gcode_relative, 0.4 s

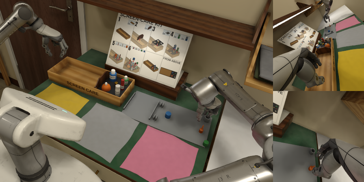R 638 -347 108, 0 0 -100, 86 -51 0, 36, tips 14 24 134, 26 76 136, 7 77 135, -11 43 72. L 621 411 190, -1 -1 -100, -50 86 0, 35, tips 14 -25 134, 25 -76 135, 7 -76 135, -11 -43 71. Base. Camera -114 -281 800, 72 24 -65, 39 -92 9

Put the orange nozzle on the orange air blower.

T1 G91 G1 X-1.6 Y-15.7 Z-41.8 A0.0 B0.1 C0.7 S35.8
T2 G91 G1 X0.0 Y0.0 Z0.0 A0.0 B0.0 C0.0 S35.1
